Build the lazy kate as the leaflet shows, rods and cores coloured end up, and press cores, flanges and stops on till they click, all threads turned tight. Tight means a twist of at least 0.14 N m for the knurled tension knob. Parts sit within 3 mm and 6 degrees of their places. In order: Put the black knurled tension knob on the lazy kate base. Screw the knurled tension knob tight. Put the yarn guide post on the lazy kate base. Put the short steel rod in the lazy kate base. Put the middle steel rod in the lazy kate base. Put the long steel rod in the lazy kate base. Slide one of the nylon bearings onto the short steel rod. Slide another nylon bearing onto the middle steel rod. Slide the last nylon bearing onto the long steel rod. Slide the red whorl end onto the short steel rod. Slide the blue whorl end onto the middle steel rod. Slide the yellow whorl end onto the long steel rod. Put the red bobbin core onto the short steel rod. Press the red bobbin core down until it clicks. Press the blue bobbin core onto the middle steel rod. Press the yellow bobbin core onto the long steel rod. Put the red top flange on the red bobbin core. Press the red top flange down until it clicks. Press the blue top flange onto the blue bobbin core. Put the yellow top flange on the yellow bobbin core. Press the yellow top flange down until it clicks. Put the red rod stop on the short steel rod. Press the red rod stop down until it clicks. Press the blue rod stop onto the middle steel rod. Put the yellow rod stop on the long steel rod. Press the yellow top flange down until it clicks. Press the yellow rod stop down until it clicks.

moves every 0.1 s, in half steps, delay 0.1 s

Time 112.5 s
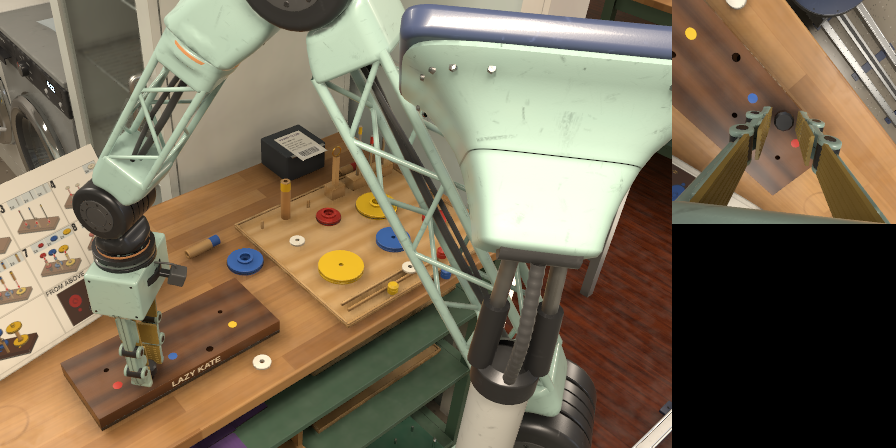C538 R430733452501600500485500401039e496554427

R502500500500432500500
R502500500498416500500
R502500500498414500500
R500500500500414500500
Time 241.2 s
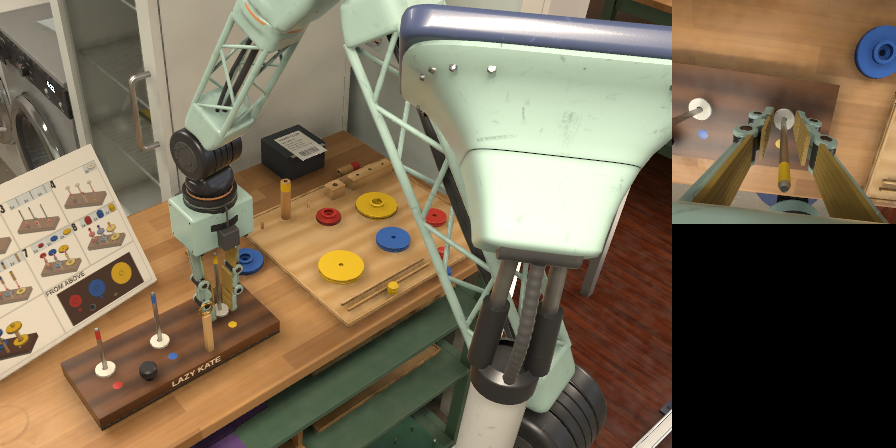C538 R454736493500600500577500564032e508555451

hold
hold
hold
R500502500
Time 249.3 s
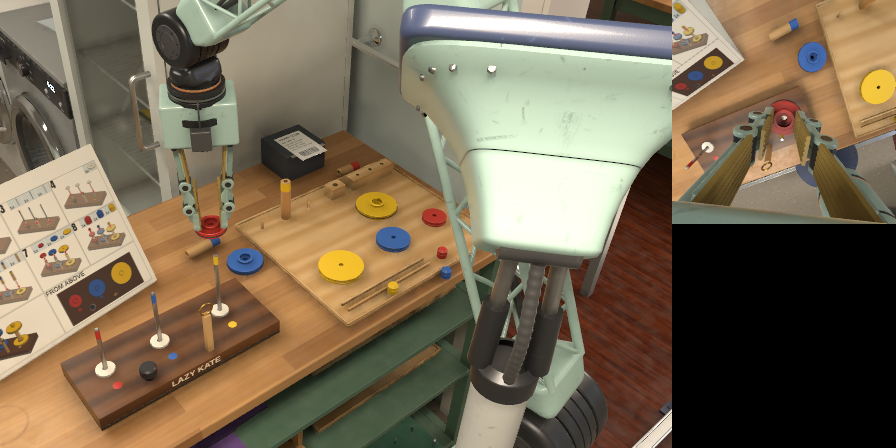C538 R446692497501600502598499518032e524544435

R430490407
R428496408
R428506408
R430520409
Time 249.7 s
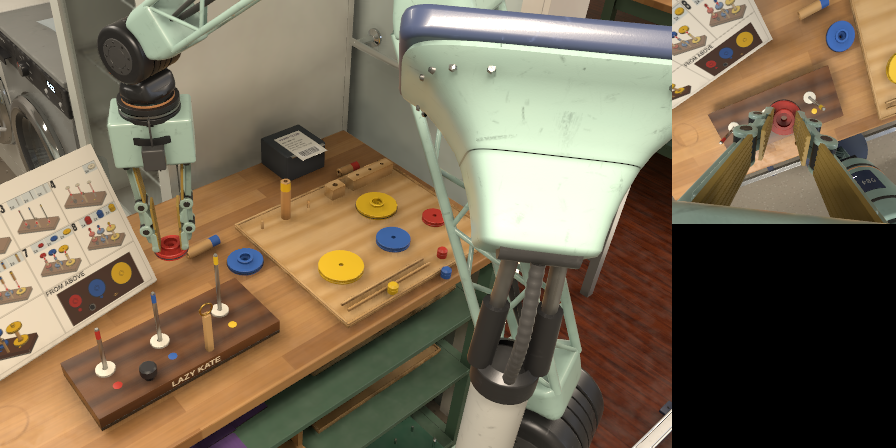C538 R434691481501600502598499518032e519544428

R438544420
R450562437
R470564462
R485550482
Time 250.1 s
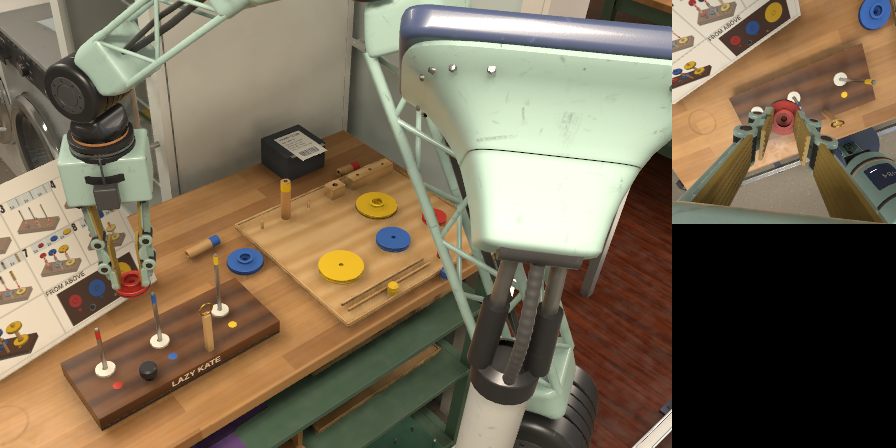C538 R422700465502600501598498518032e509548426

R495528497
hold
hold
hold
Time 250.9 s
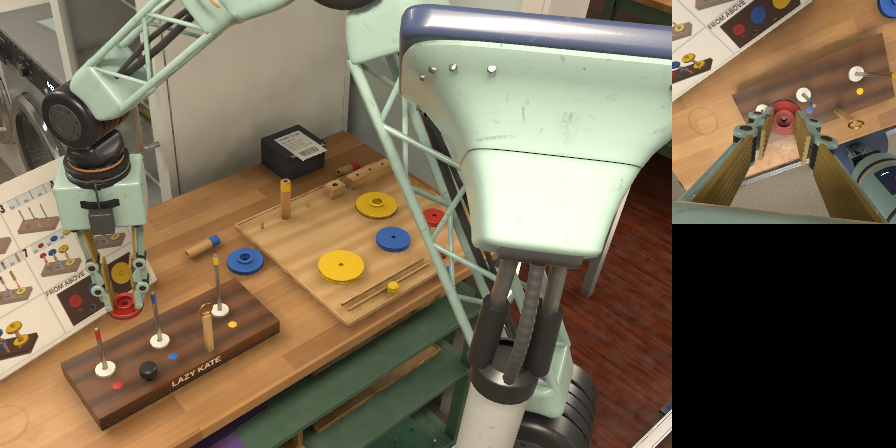C538 R420705463500600500598500518032e506549426

R470504474
R465502471
R466502473
R472504476
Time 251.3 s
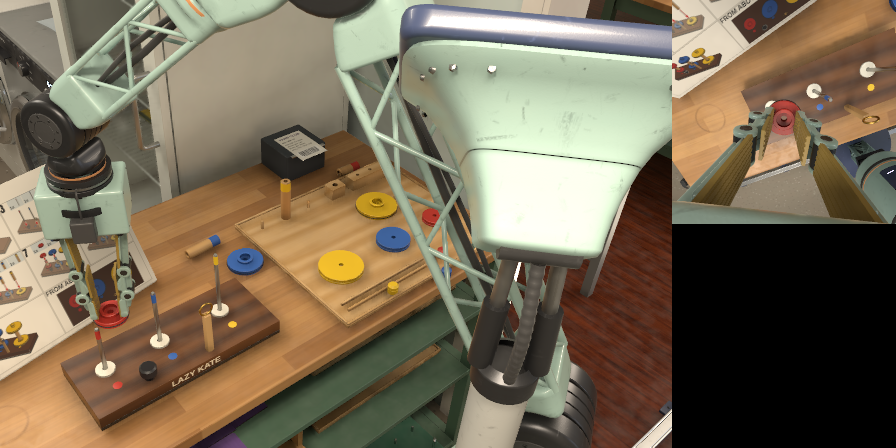C538 R414706458501600500598499518032e502551424

R482502485
R489502492
R496506499
R500512500
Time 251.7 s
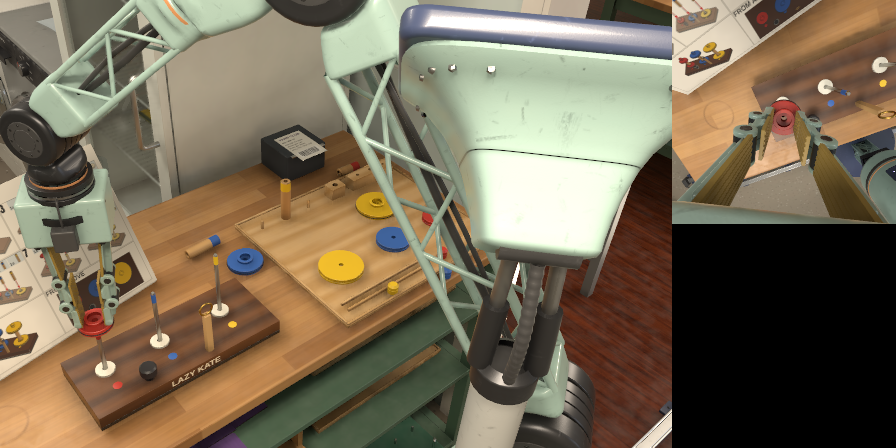C538 R410706455500600500598500518032e500552424

R502516500
R500518500
R498528500
R500544500
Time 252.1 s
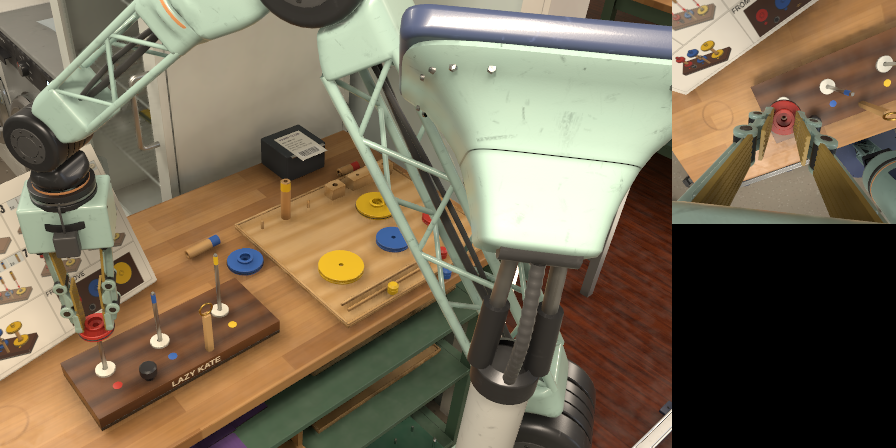C538 R410710455500600500598500518032e498553425

R500568500
R500586500
R500582500
R502564498
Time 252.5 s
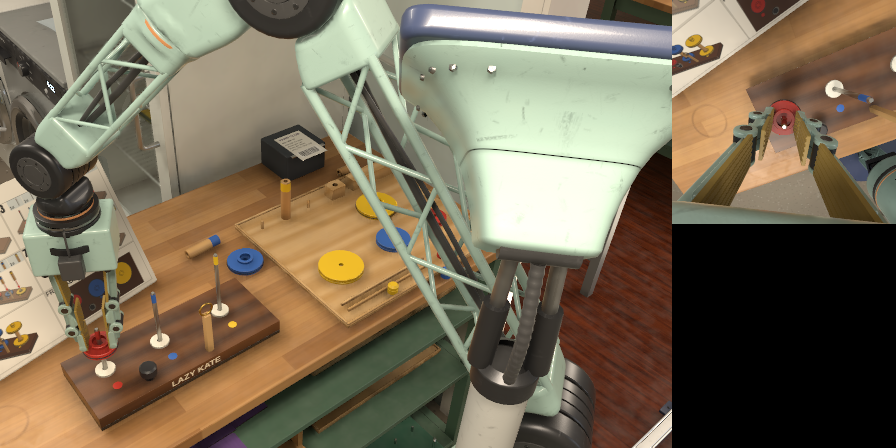C538 R410725455501600499598499518032e489559428

R502540498
R500522500
R500508500
hold
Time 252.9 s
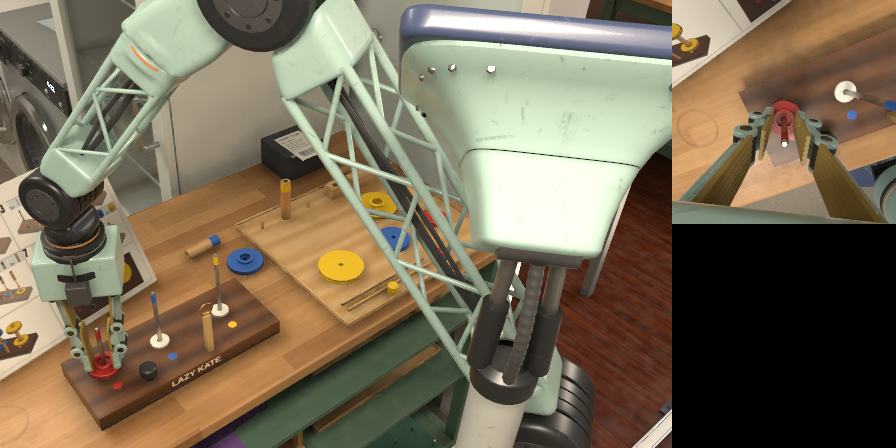C538 R410732455500600500598500518032e486561429

hold
R500502500500500500511
hold
hold
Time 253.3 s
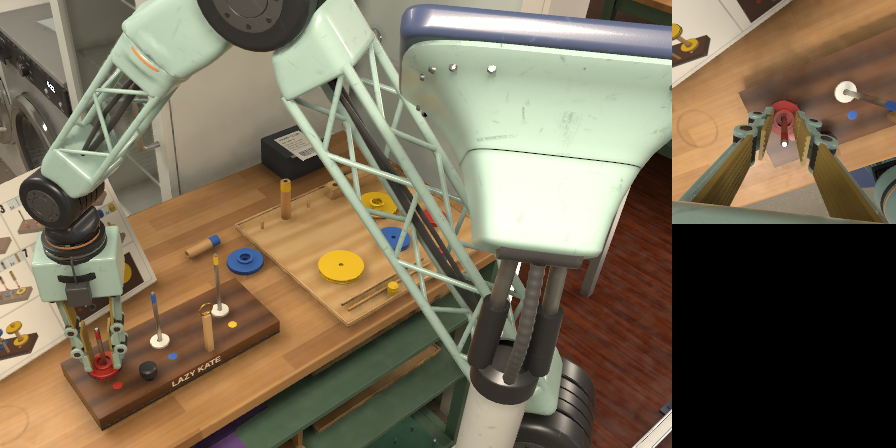C538 R410731455500600500598500518041e486560428

R500504500
hold
R502500500500500500492
hold
R500500500
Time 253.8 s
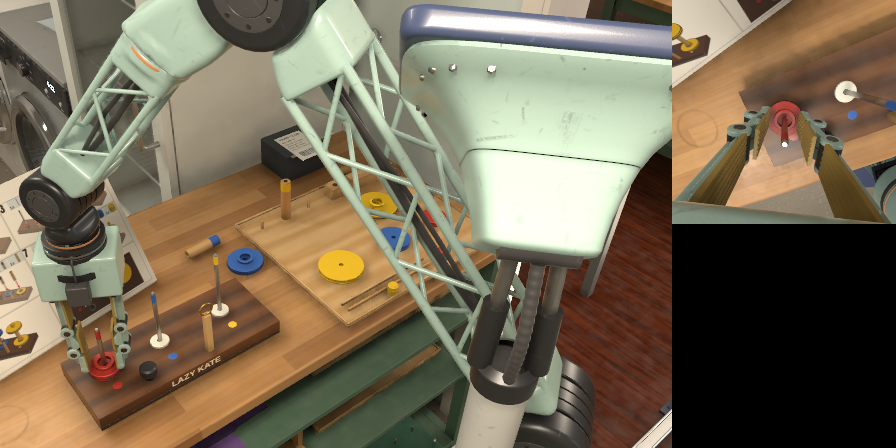C538 R411732455500600500598500518043e486561428

hold
hold
R500480500500500500508
R500462500
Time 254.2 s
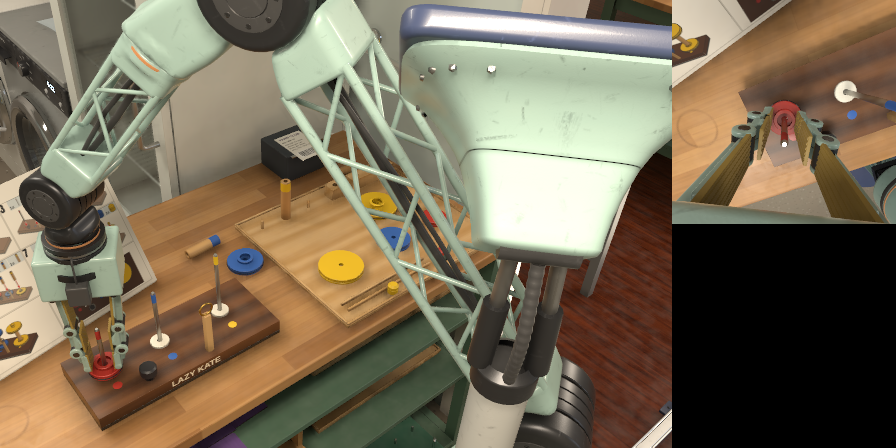C538 R410732455500600500598500518035e487560428

R500442500
R500436500
R502416502
R505400509
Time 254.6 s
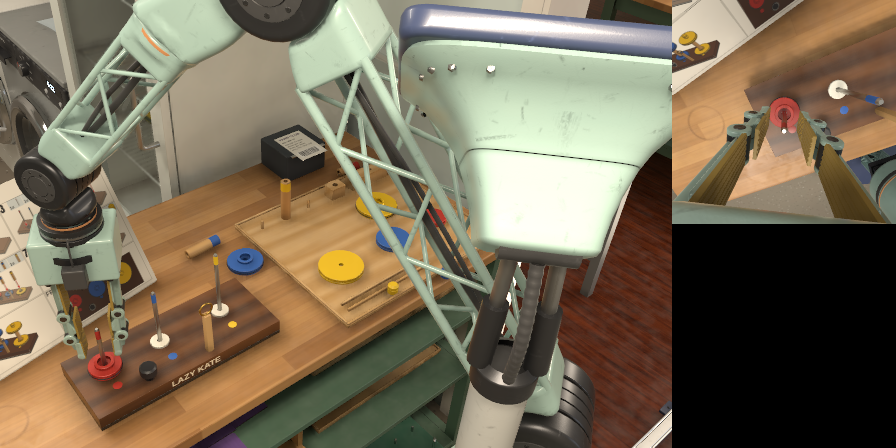C538 R411720455500600500598500518043e495555425

R519402532500502498500
R534420556500504498504
R548448578500506498500
R556474593500508498500
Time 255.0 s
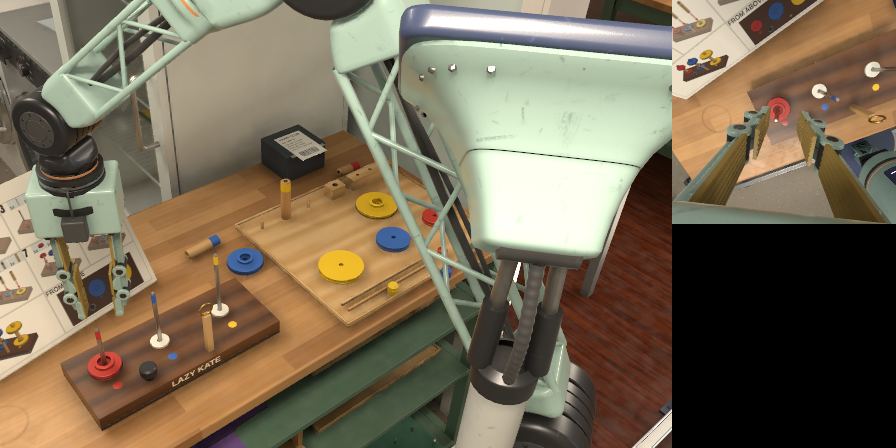C538 R415701463500600500599500516043e507549426

R561496600500510498500
R563510600500510498500
R561518598502510498500
R561524598504508497500
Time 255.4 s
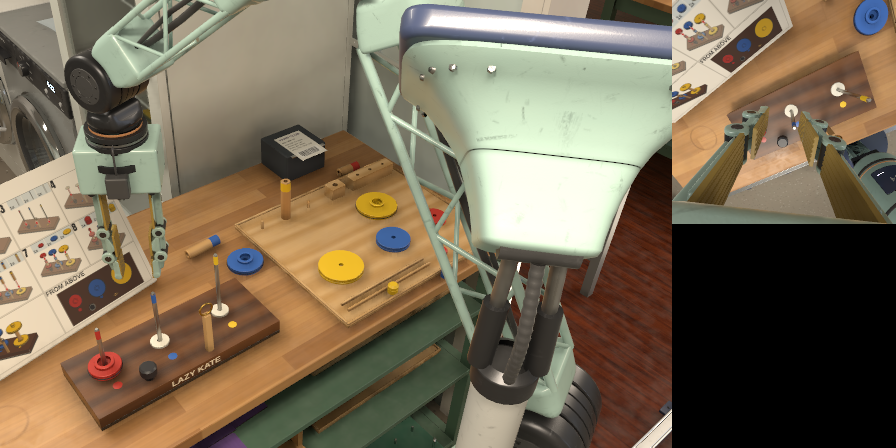C538 R428700482499600498600501510047e512548436

R561528596504508497500
R561530596504510497500
R561532596504510497500
R561532596504508497500
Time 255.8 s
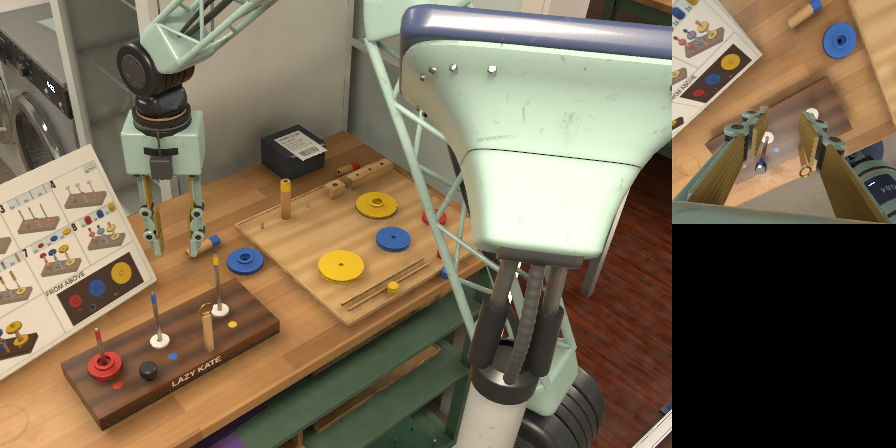C538 R440706502499600498600501503047e515550446

R561536596504508499500
R558542594504510499500
R558546591504510497500
R556554589504508497500
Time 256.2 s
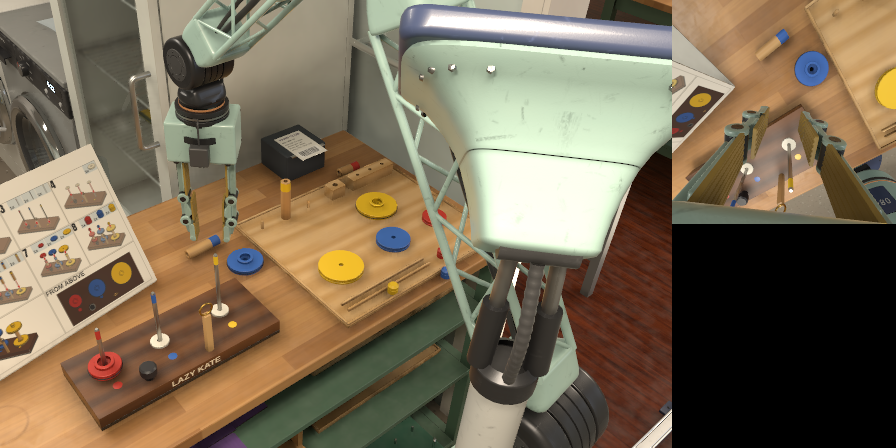C538 R452713521499600498600501497047e517554458

R550564580504508497500
R542570567
R525564543
R513550522506502499500
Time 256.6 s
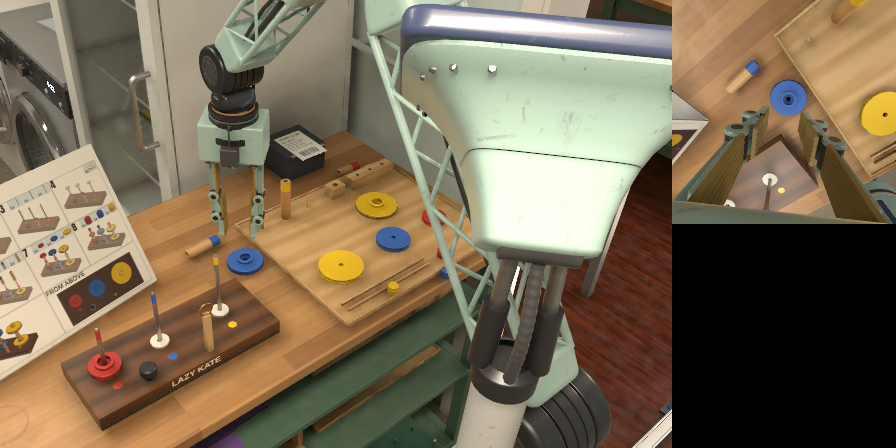C538 R461725536499600498600500492047e515561471

R505526507
hold
R500502500
hold
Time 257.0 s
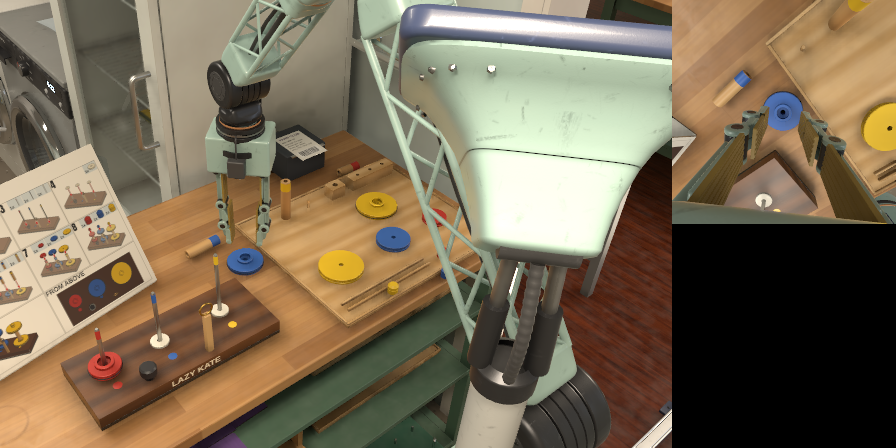C538 R462730538500600500600500492047e515562472

R500504500
R498514498
R497528496
R497544496
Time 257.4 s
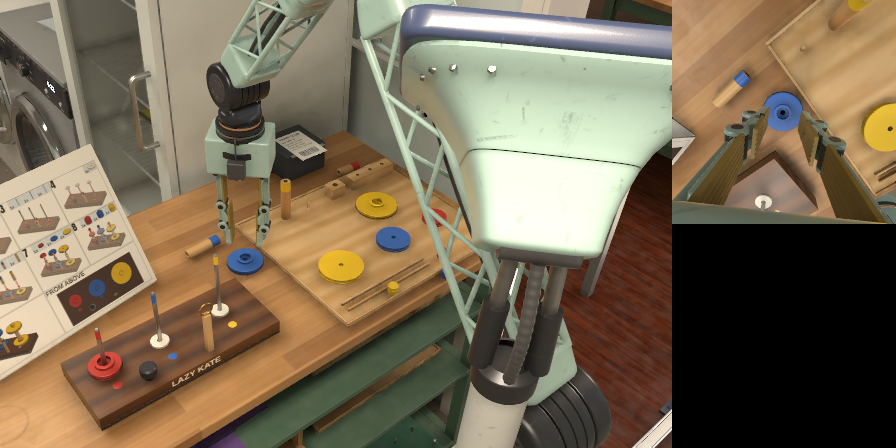C538 R462732538500600500600500492047e513563473

R498552498
R498546498
R500532500500500500500
R500514498
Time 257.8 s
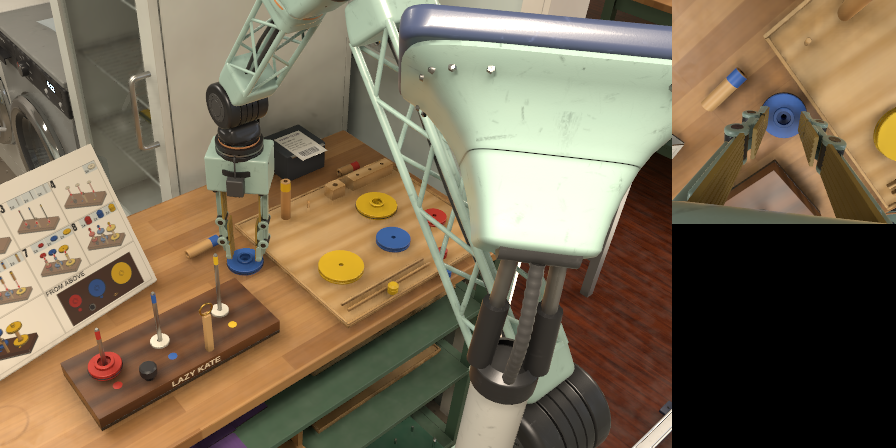C538 R462741537500600500600500492047e510568477

R500506500
hold
R500502500500500500460
R500500500500500500460
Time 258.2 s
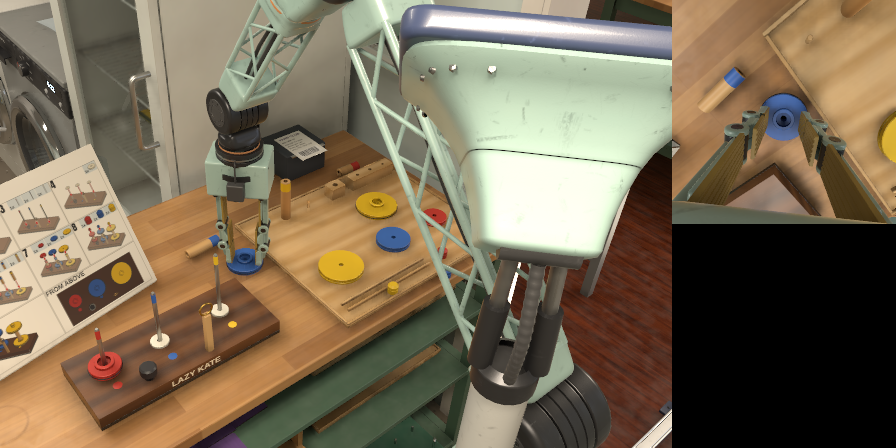C538 R462742537500600500600500492047e510568477

R500500500500500500490
R500500500500500500466
hold
hold
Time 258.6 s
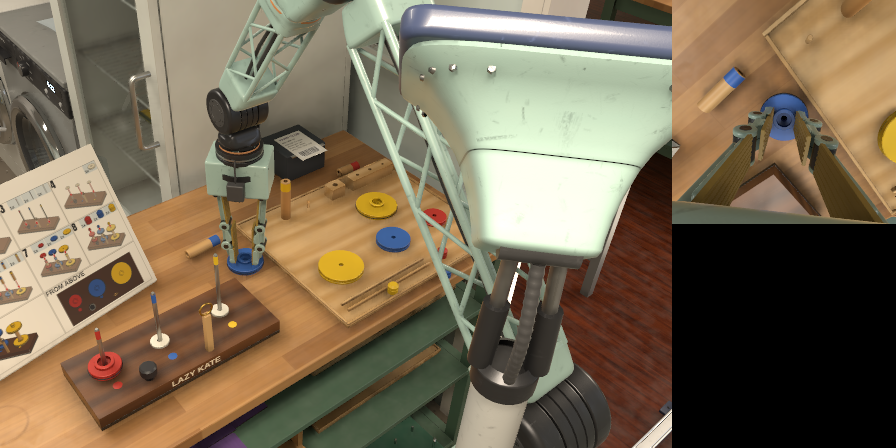C538 R462743537500600500600500492033e510568477

hold
hold
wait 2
R500480500
R500458498
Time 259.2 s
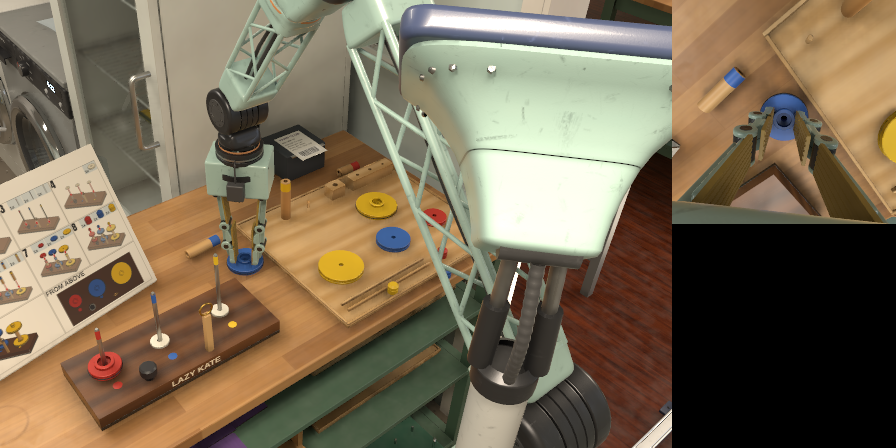C538 R462742537500600500600500492032e510567477

R499426492
R494408485
R489396469
R483398456
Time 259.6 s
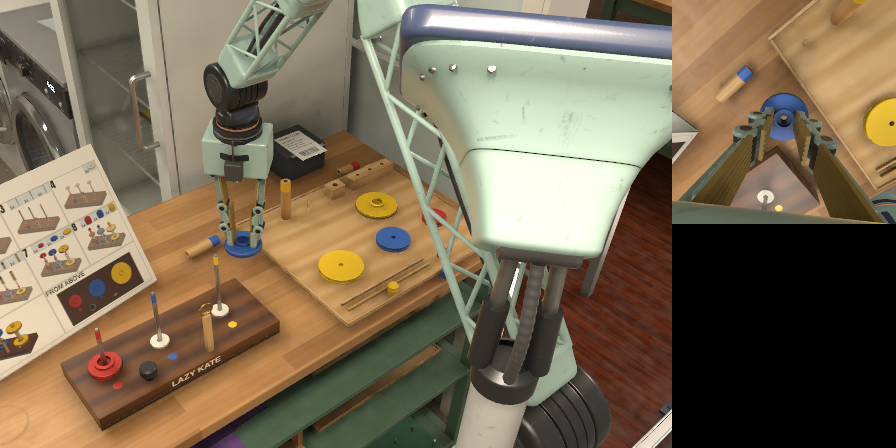C538 R461724534499600501600501492032e516559467

R477404443
R474410433
R471420423
R470426418
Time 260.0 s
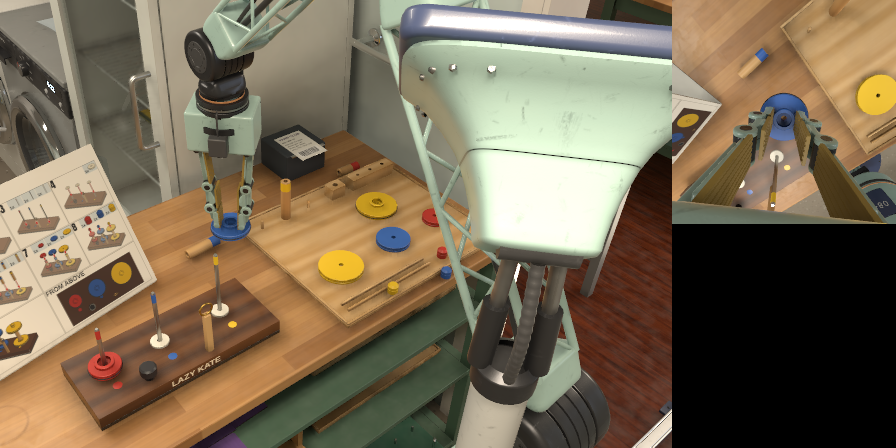C538 R456705521500600502600500492032e521550451

R469432412
R466434410
R466438408
R466444408
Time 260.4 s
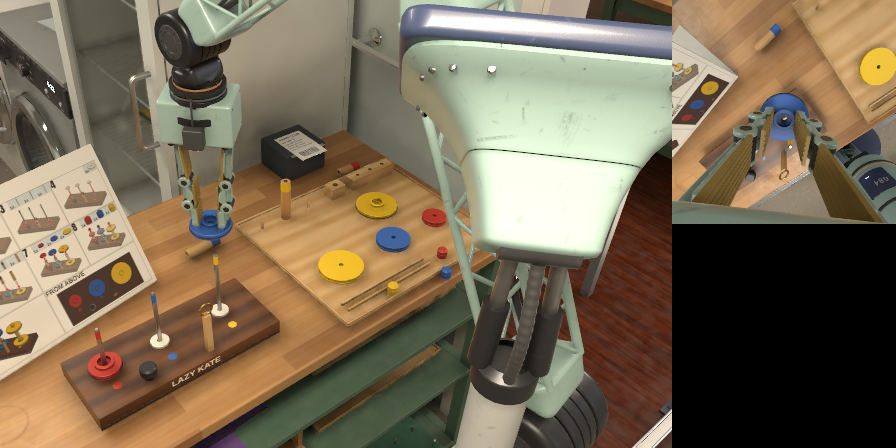C538 R449692503500600502600500492032e526544437

R466462404
R464486406
R471530425
R480562448
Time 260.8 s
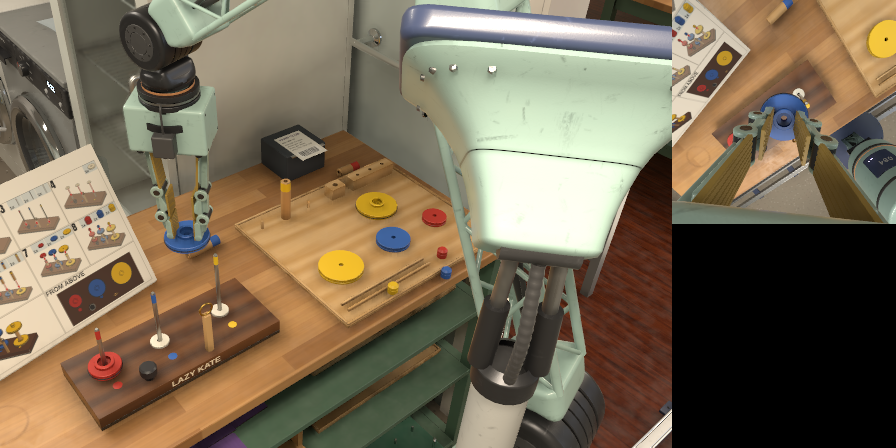C538 R443688484501600502600499492032e526542428

R490570473
R496552488
R500528500
R500510500
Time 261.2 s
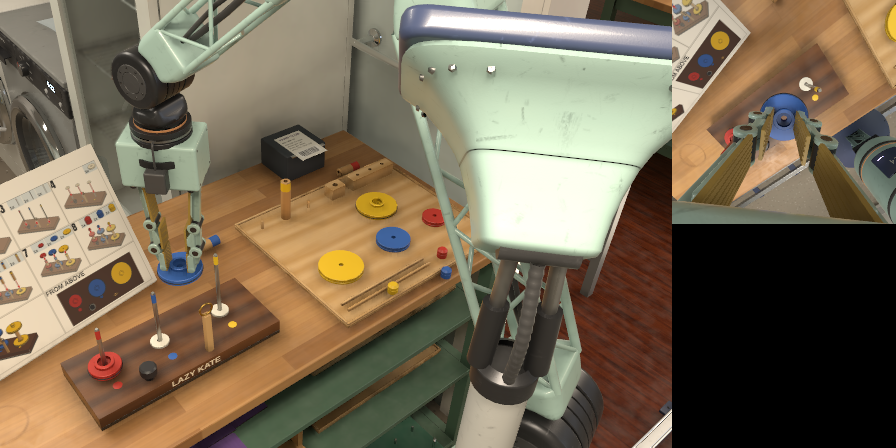C538 R441699481500600500600500492032e521544431

hold
hold
R498502498
R493502495
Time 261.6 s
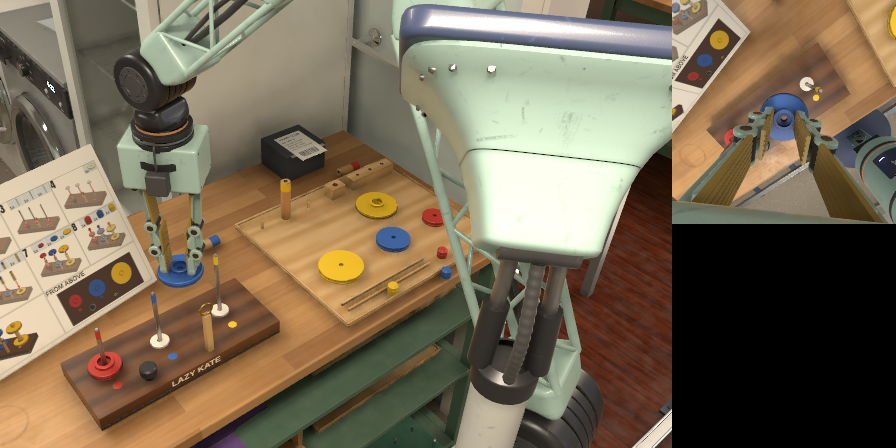C538 R441700481500600500600500492032e521544431

R486504488
R477502481
R470504474
R465502469
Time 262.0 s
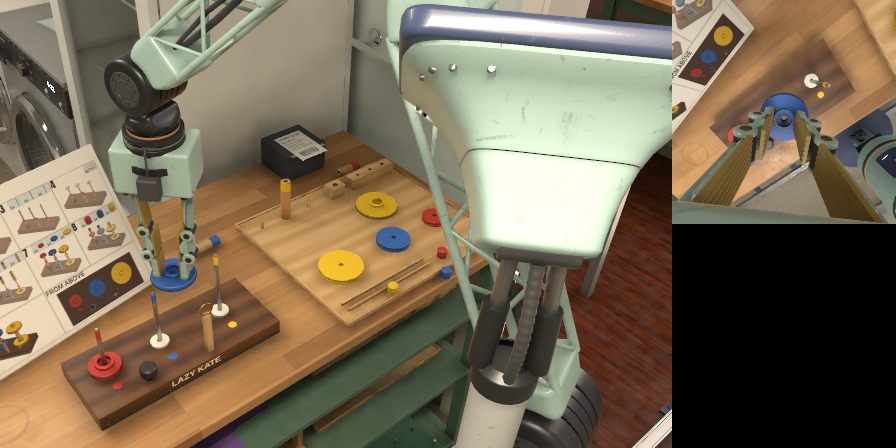C538 R436701476501600500600499492032e518545430

R465502471
R470502476
R482504487
R491504493
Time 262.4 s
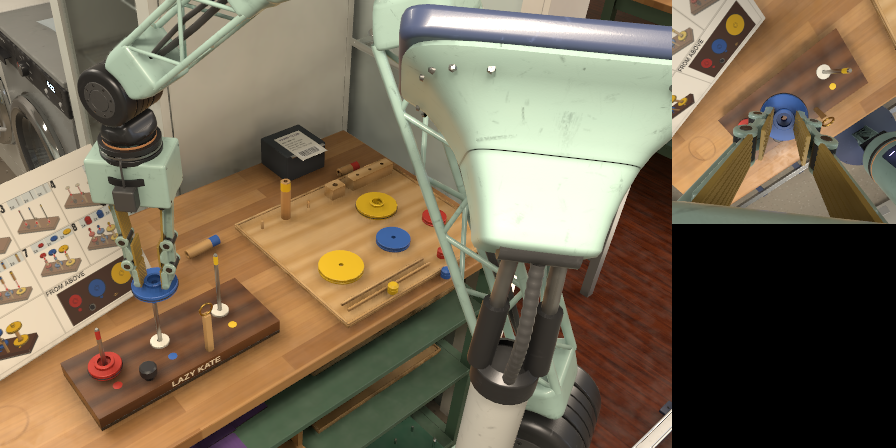C538 R431701472501600501600499492032e514546428

R497506496
R500512498
R500516500
R500518500
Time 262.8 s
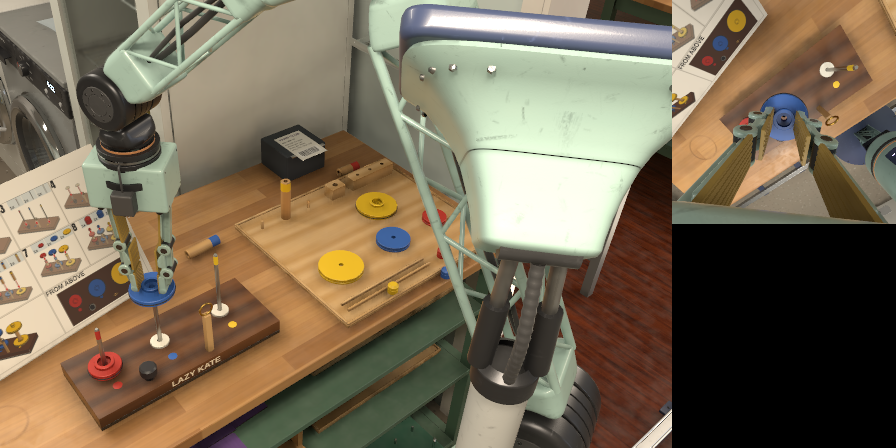C538 R431703472500600500600500492032e513546429

R500524500
R500536500
R500556500
R500574498
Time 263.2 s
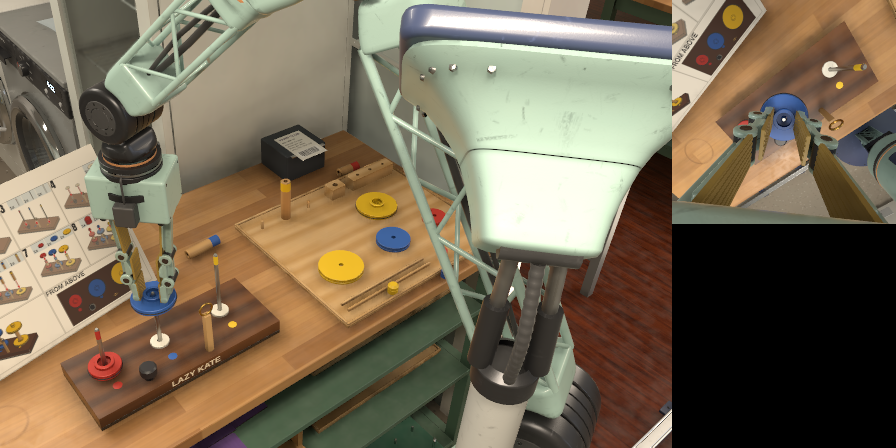C538 R431711472500600500600500492032e509549431

R500586498
R498584498
R500570500
R500550500
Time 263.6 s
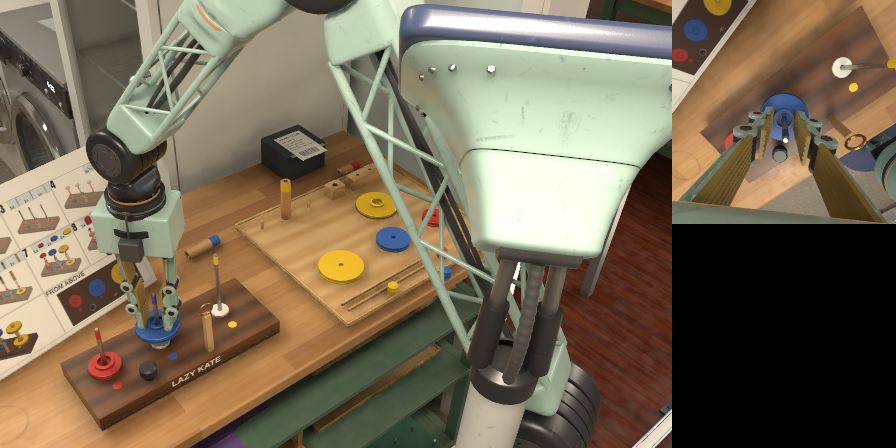C538 R430728472501600500600499492032e499555436

R502530500
R502518500
hold
hold
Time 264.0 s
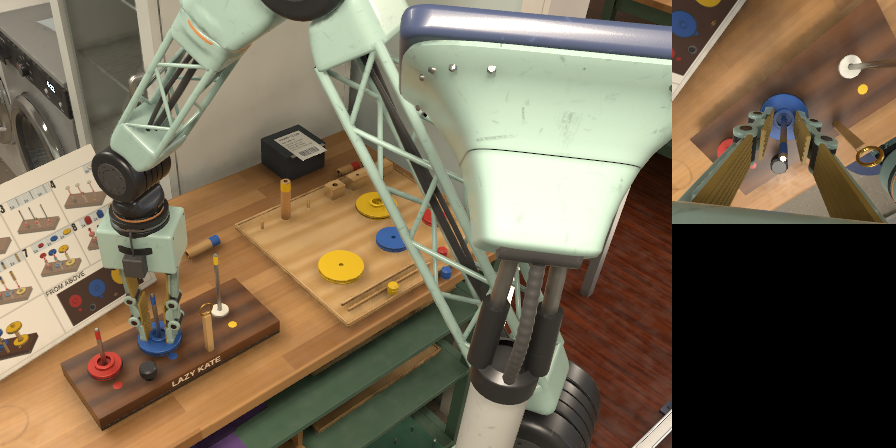C538 R431732472500600500600500492032e497556437

R500502500500500500511
hold
hold
hold
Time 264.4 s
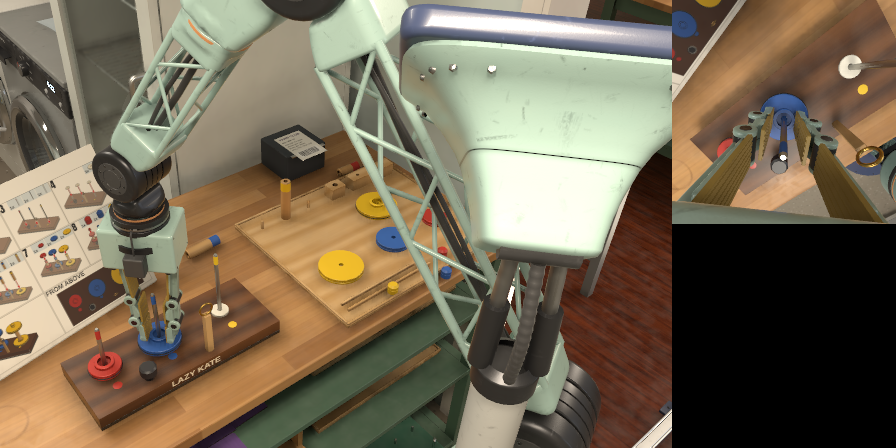C538 R431732472500600500600500492042e497556437

hold
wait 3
R500484500
R500464500
R500444500
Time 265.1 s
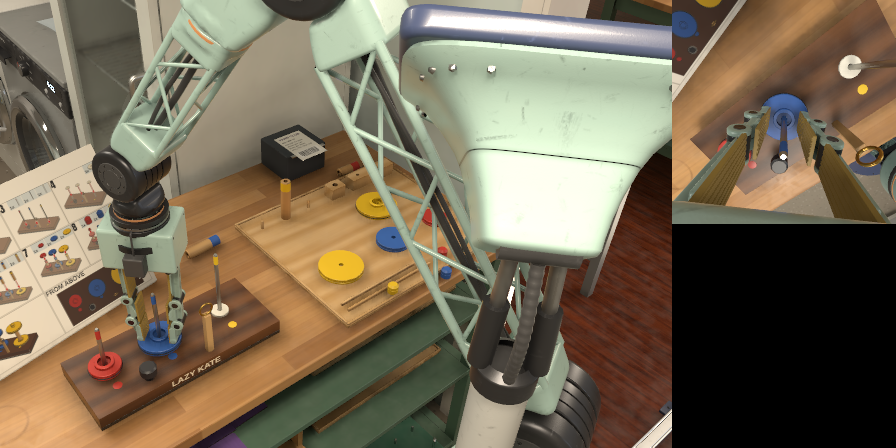C538 R431730472500600500600500492044e499555436

R500434500
R500414500
R500396502
R507388509
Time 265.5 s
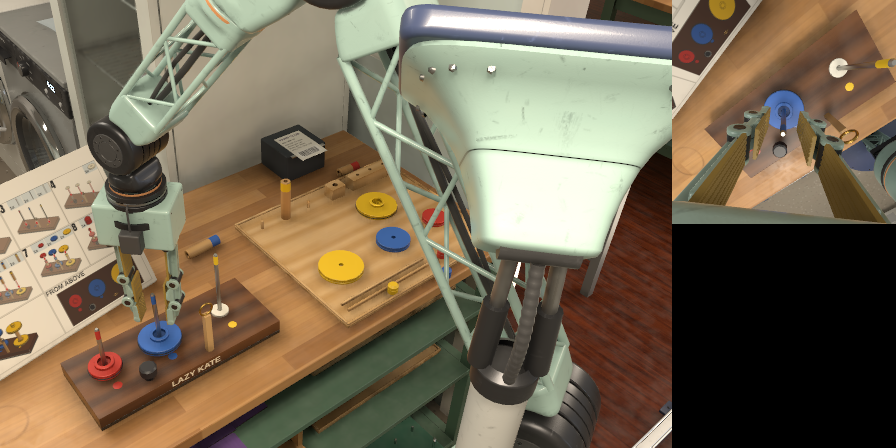C538 R431715472499600500600501492044e509548431

R519394521500500498504
R539412543
R556434565
R569462581
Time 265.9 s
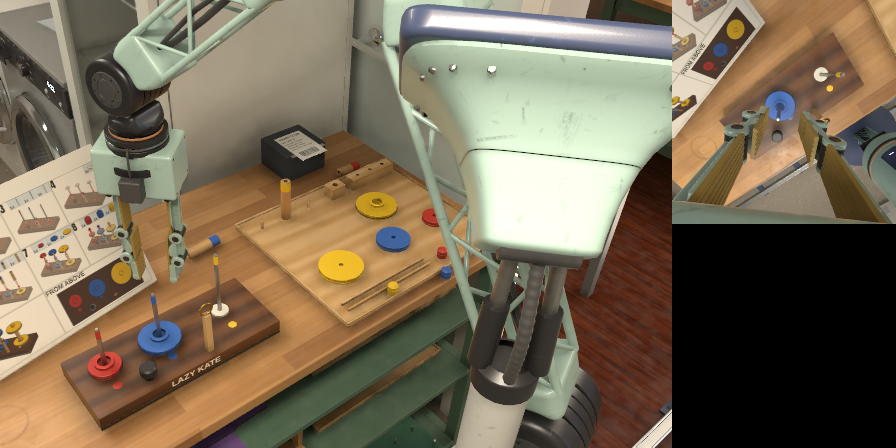C538 R436694478499600500600501492048e522543429

R575480586
R578498588
R578510590
R578518590
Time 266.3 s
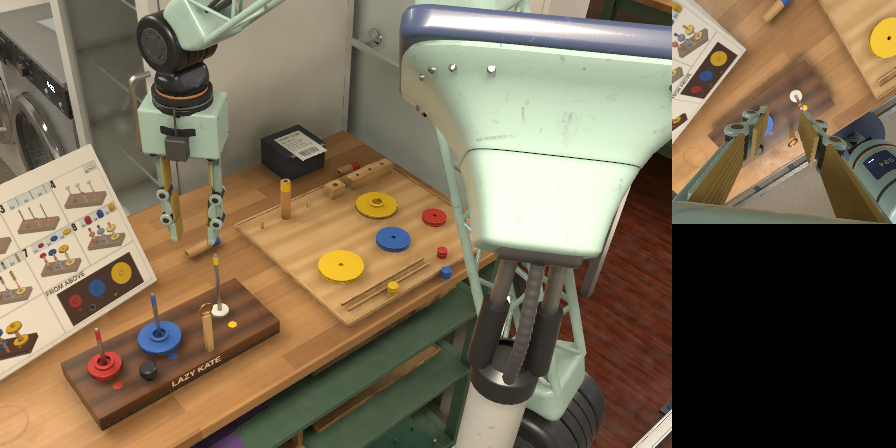C538 R451691495499600499600501492048e530542434

R578524588
R577528586
R577532586
R577536586
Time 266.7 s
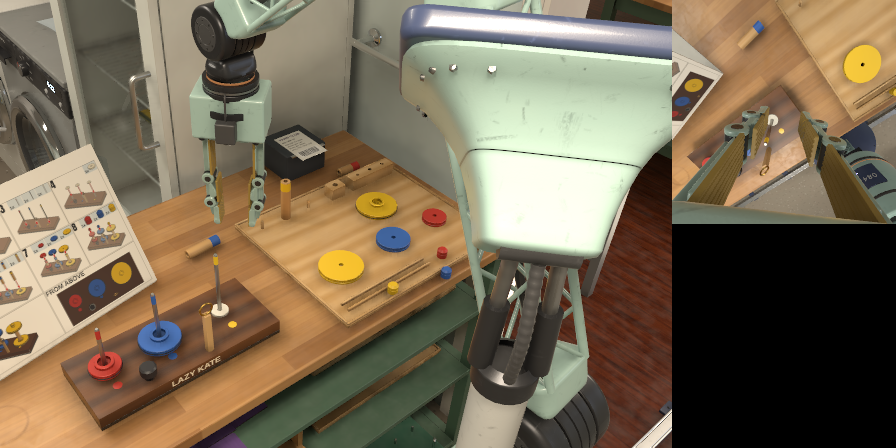C538 R466695512499600499600501492048e533543443

R575536586
R575538586
R575540586
R575540586
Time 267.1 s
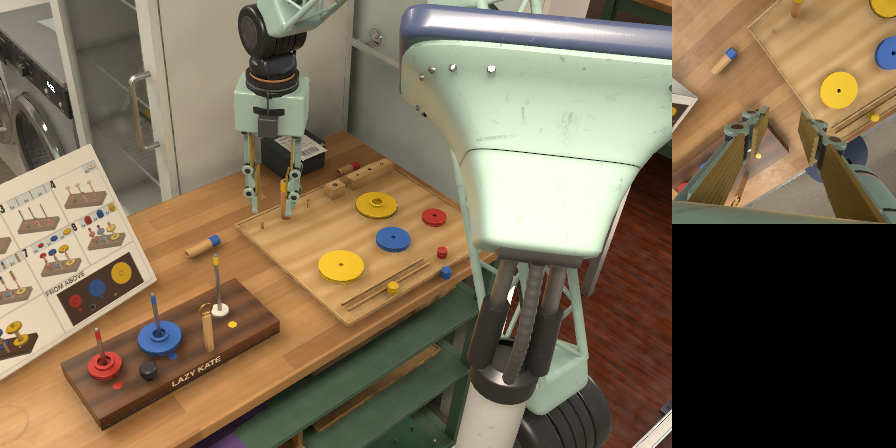C538 R482702529499600498600501492048e536547455

R575540584
R575538584
R575540584
R575540586
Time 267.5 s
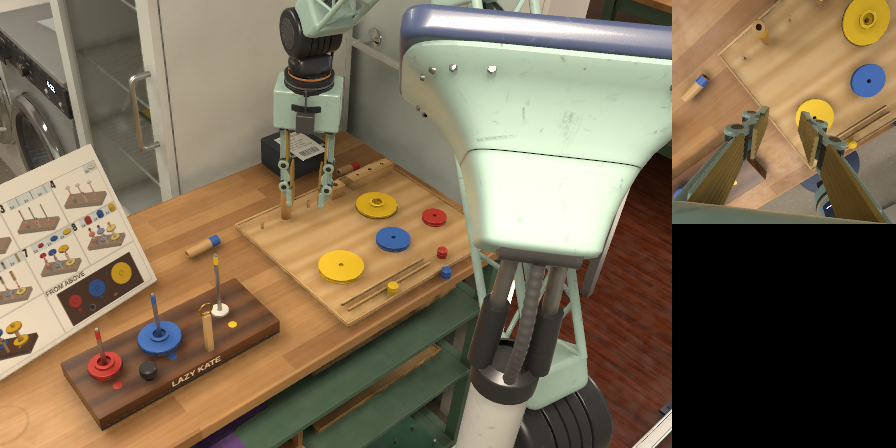C538 R496710546499600499600501492048e539551468

R577540584
R575538584504500497500
R575540584
R575540586
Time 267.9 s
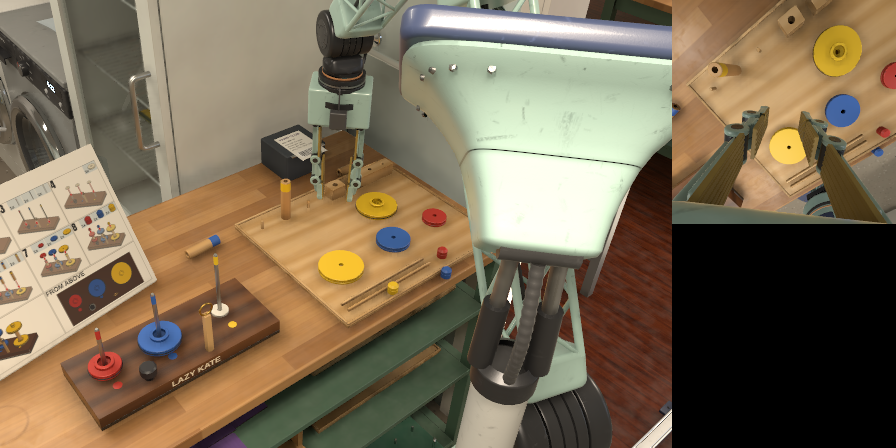C538 R512717563499600498600501492048e544558481

R575540584
R573540582
R570536577
R555530561
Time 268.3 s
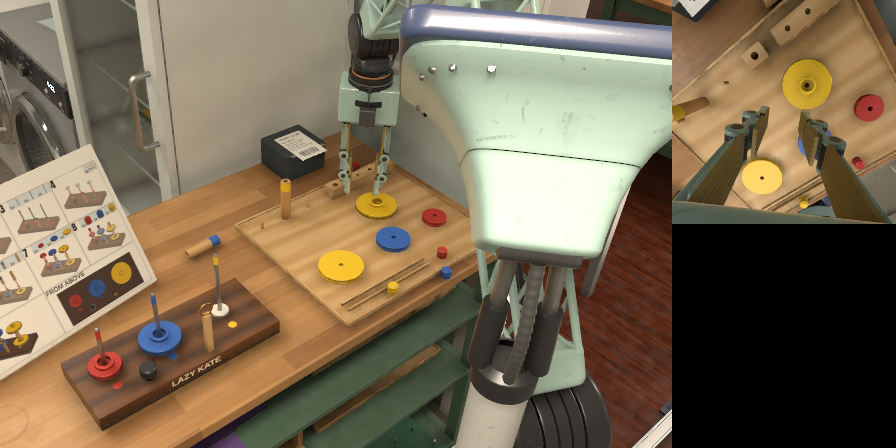C538 R526725580499600498600501492048e550566495

R538520541
R519510521
R507506509
hold
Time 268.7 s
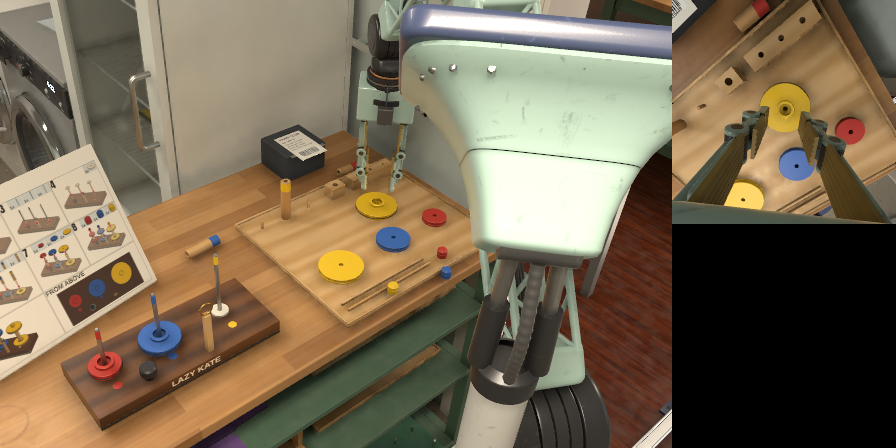C538 R533728587499600499600501492048e552569499

hold
R500514500
R500528500
R500546502
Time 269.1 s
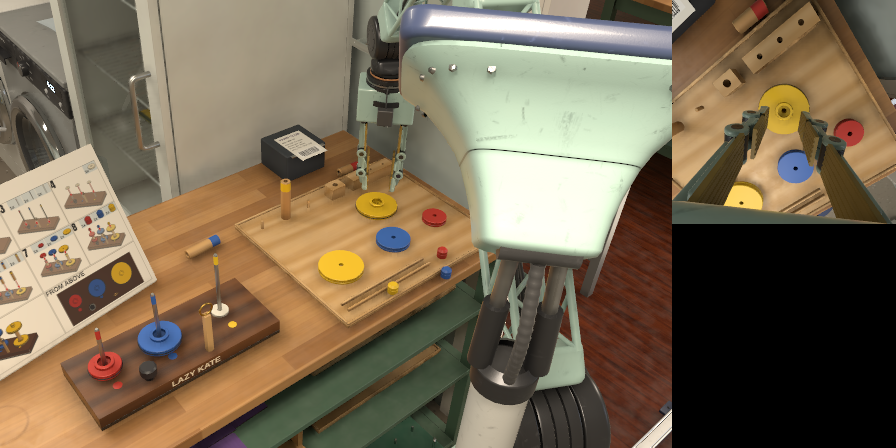C538 R533730587500600500600500492048e552570500

R500550502
R500544500
R500530500
R500512500
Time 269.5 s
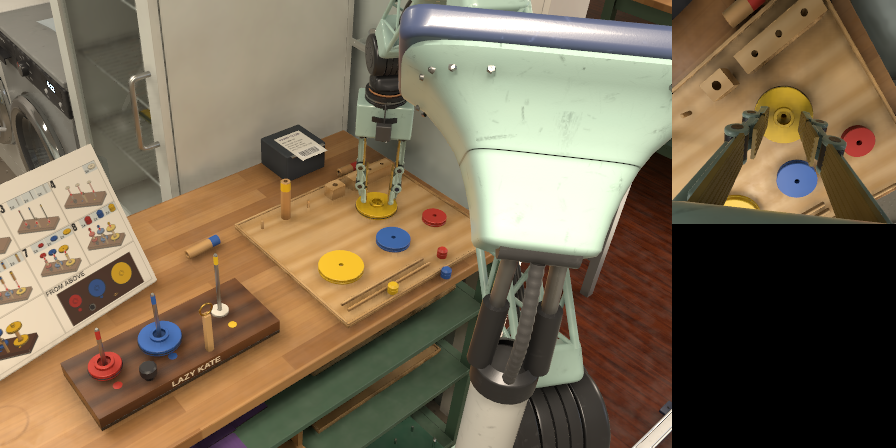C538 R533739588500600500600500492048e551574504

hold
hold
R500502500500500500460
R500502500500500500460
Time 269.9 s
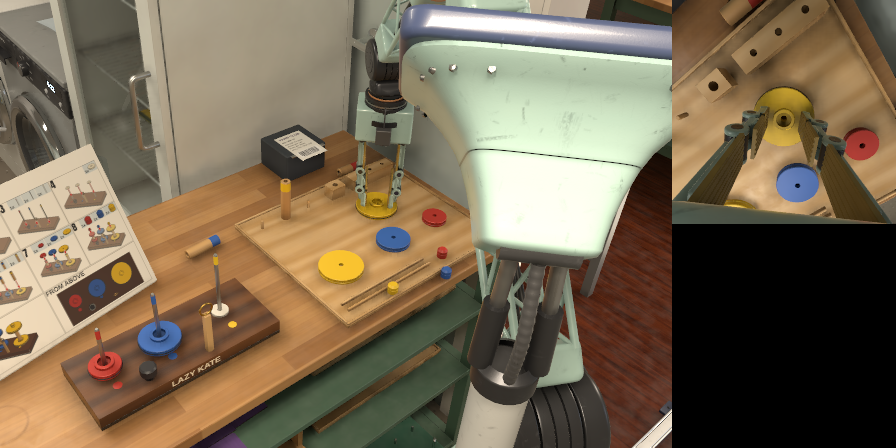C538 R533740588500600500600500492048e551574505

R500500500500500500460
R500500500500500500460
R500500500500500500490
R500500500500500500490
